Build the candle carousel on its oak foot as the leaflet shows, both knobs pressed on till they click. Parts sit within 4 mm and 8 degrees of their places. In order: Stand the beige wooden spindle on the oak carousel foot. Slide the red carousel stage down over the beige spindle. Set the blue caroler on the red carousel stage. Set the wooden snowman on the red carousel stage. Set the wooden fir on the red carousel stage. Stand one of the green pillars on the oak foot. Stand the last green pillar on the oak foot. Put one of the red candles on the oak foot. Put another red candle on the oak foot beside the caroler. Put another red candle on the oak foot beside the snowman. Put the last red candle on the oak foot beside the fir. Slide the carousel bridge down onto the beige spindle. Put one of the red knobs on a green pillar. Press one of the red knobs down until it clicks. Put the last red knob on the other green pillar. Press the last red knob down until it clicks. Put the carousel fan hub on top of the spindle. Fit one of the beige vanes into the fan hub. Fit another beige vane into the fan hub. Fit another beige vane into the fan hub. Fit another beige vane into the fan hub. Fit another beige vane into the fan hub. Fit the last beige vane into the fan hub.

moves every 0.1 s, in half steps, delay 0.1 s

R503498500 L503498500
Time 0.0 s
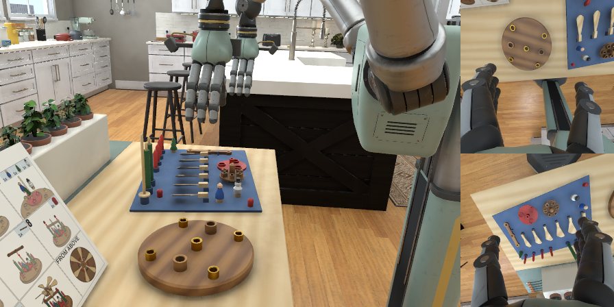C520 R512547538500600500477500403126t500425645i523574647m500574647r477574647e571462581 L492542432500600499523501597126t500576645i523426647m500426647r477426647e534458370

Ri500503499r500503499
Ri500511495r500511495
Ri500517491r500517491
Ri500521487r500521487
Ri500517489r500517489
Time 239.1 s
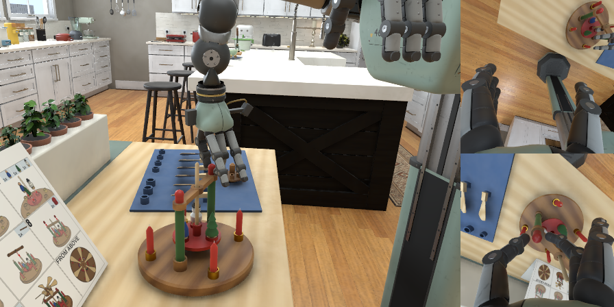C520 R491574438503600505554503416025t500478644i523592638m500521646r477595636e499472500 L538505358501600500473501596126t500576645i523426647m500426647r477426647e609426333

Rt500499500i500505496
R503496502t500497500i500512490m500502500
R503480502t500496500m500503500r500502498
R502464507t500498500i500508493m500502500
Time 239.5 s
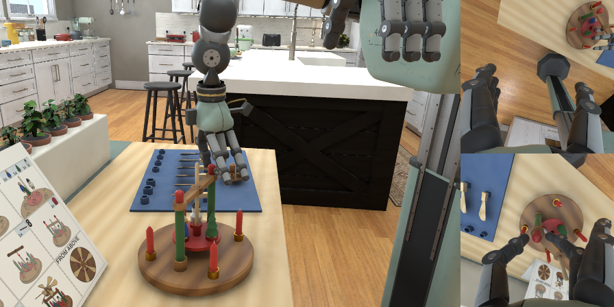C520 R491574438503600505554503416028t500477645i523597634m500522646r477602630e499472500 L538505358501600500473501596126t500576645i523426647m500426647r477426647e609426333

R504452528498500499500r500501499
R507450553r500503498e506452555
R511470584497498500500i500503497e509452577
R515500605497496500500r500502498e507480599
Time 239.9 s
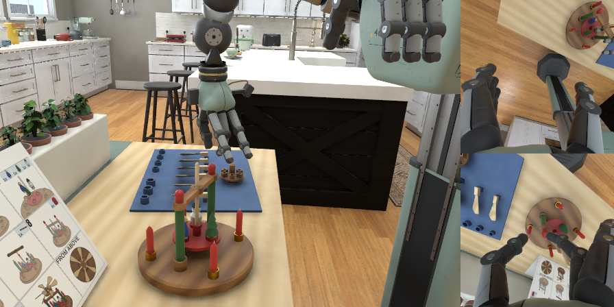C520 R492564446503600504554502416031t500475645i523600631m500523646r477602630e500464508 L538505358501600500473501596126t500576645i523426647m500426647r477426647e609426333

R517520613496496499500e510504606
R516528611e512526613
R516528608497498500500e520530609
R516530611497496500500e530524609
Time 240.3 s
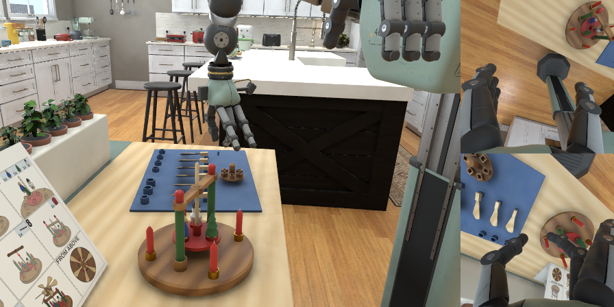C520 R496569470503600501556500417031t500475645i523601631m500523646r477603629e502464531 L538505358501600500473501596126t500576645i523426647m500426647r477426647e609426333

R516530611496496499500e540520606
R517530609
R517530609498498499500
R516532608498496499500e563542601
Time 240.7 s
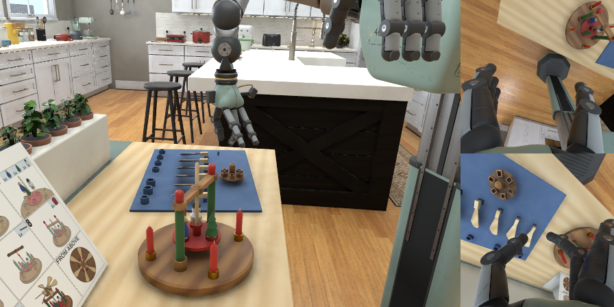C520 R499576493503600498558497419031t500475645i523601631m500523646r477603629e511469555 L539505358501600500473501596126t500576645i523426647m500426647r477426647e609426333

R515538605497496500500e571554595
R515546602497498500500e572548580
R514556587497498500500e562546560
R512564567e544542538
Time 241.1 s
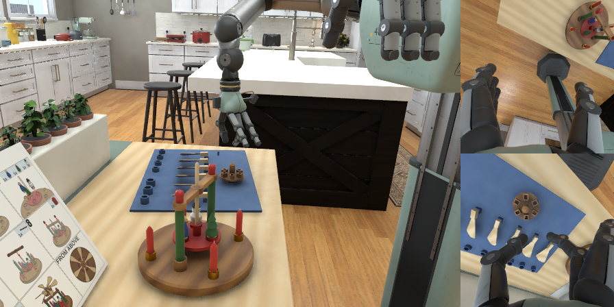C520 R502583513504600496560495420031t500475645i523601631m500523646r477603629e526479575 L538505358501600500473501596126t500576645i523426647m500426647r477426647e609426333

R507558540500498500500
R504546518
R502528504
R503512500
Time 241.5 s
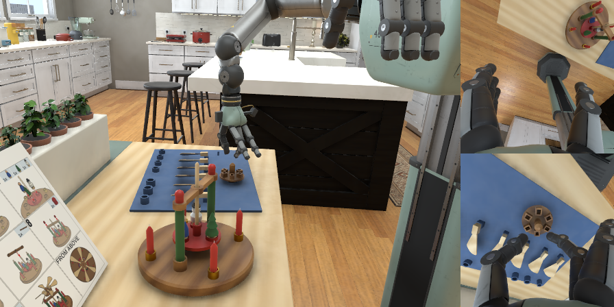C520 R503597524504600495561494421031t500475645i523601631m500523646r477603629e532486580 L538505358501600499473501596126t500576645i523426647m500426647r477426647e609426334

R503502500
hold
hold
hold
